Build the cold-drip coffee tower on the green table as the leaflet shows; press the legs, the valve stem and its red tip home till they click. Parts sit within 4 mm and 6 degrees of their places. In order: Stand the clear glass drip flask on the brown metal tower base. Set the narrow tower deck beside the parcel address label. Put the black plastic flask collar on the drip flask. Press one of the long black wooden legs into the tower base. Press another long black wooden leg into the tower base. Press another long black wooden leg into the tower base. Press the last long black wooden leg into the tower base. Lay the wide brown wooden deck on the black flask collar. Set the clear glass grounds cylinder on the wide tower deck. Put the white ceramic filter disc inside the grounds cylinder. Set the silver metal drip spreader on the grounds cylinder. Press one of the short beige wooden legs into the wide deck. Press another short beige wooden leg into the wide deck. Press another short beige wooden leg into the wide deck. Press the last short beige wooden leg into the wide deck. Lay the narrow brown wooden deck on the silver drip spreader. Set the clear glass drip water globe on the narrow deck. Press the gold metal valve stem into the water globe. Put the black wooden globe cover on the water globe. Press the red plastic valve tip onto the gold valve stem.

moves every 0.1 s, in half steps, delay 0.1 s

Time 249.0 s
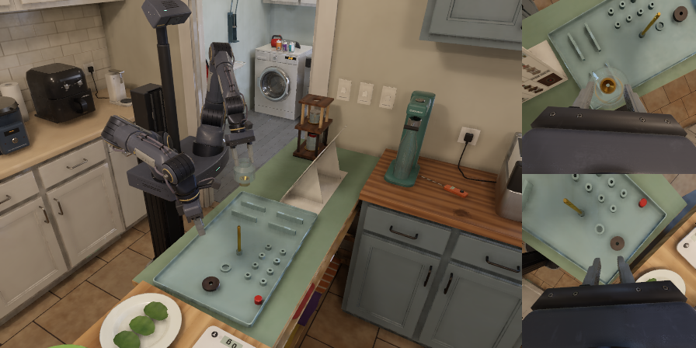C532 R455685464520598505526500403031e385625514 L485681561518593467412500452055e456592649

L562454598500474500500
L562454600500474500500
L560456597500476500500
L564458600500476500500
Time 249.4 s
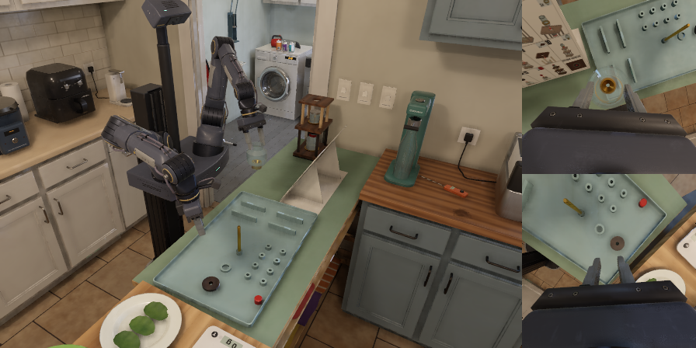C532 R455685464520598505526500403031e385625514 L500671584524593472424500435055e457589667

L564458600500474500500
L564456600500472500500
L562456600501474498500
L564458600501474498500
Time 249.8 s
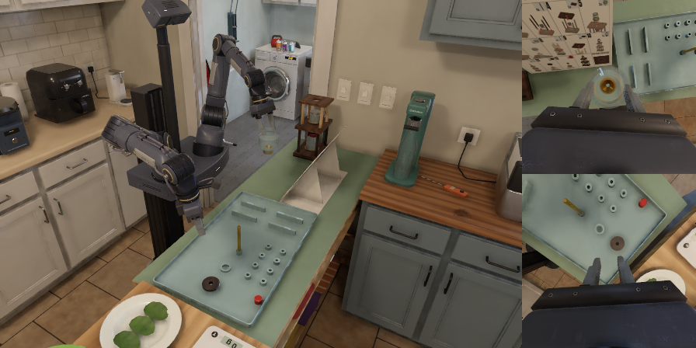C532 R455685464520598505526500403031e385625514 L512662604529593477437500422055e457590682

L562460600500474500500
L564458600500474500500
L562460598501474498500
L564460600501474498500
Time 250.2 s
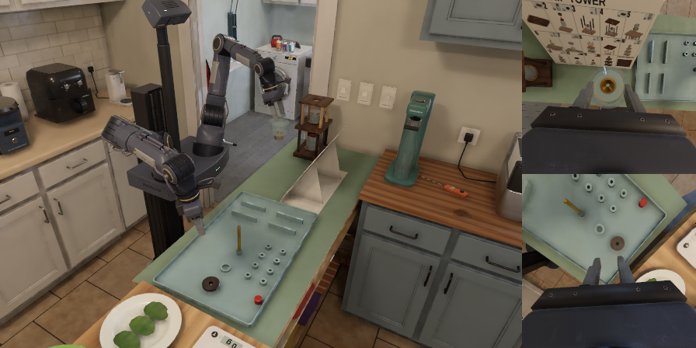C532 R455685464520598505526500403031e385625514 L525655624532593482452500412055e457592694

L561462602500474500500
L561462602498474499500
L562462600499474498500
L562462600501474498500
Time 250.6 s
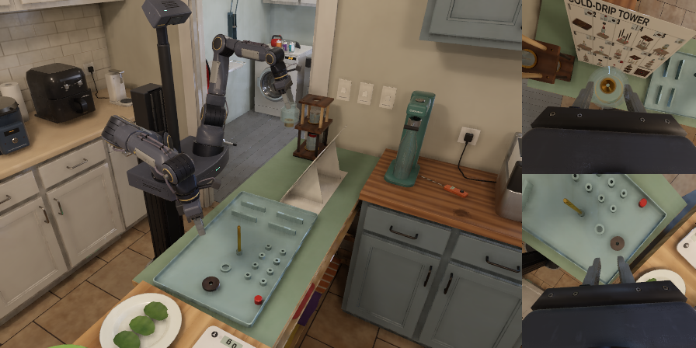C532 R455685464520598505526500403031e385625514 L538647644535593488469500405055e455594699

L561464602500474500500
L560466599500474500500
L561466602501474498500
L561464604501474498500
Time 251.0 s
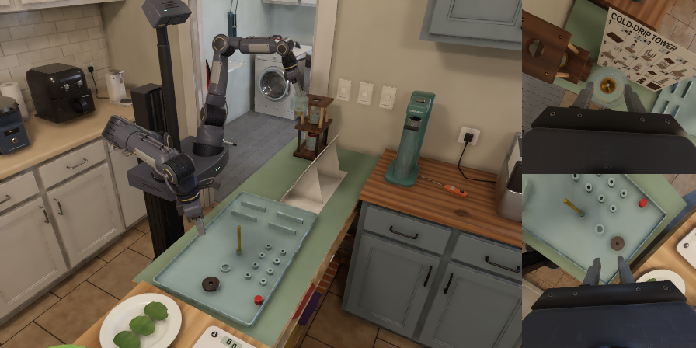C532 R455685464520598505526500403031e385625514 L551640665537593495487500401055e456593698

L561466602501474498500e532492438
L561466602502472499500e547496428
L561466602502472499500e563504428
L562468606501472498500
